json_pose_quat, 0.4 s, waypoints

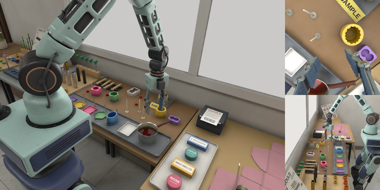R 458 -141 90, -1 -1 -100, 87 -50 -1, 64. Base. Camera -229 -519 634, 72 47 -52, 56 -83 3
{"arm": {"position": [0.458, -0.141, 0.090], "rotation": [0.001, -0.866, -0.500, 0.006], "gripper": 0.064}, "base": [0.000, 0.000, 0.000]}

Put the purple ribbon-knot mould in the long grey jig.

{"arm": {"position": [0.515, -0.216, 0.074], "rotation": [-0.002, -0.725, -0.689, 0.007]}}
